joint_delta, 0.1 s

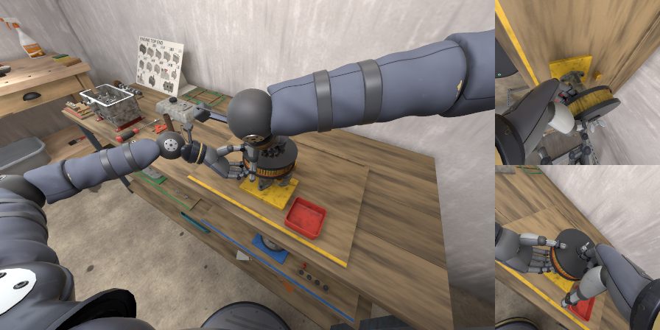R joints 120 4 -103 107 80 -84 111, 459 66 207, 0 0 -100, 99 -15 0, 65, tips 15 -9 124, 16 99 126, 6 44 75, -10 40 67, -22 39 60. L joints 55 64 -65 113 112 -35 135, 521 109 163, 33 -93 17, -6 16 99, 42, tips 15 -19 124, 21 -76 125, 4 -76 125, -13 -76 122, -27 -73 109. Torso joints 647. Base. Camera 129 20 539, 67 17 -72, 24 -97 0

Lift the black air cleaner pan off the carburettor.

R499542493527488506488501t500500500i500503499m500500500r500501499l500501500 L500499500501499501502485t500479495i500513498m500508498r500503499l500501500 B500500500
